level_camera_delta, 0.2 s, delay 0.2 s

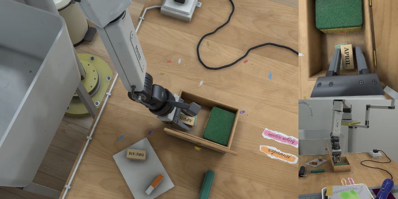R 98 820 253, 64 74 -21, -31 0 -95, 31. Camera 1600, 0 93 36, 100 0 0

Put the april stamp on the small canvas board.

R500492500500500500483
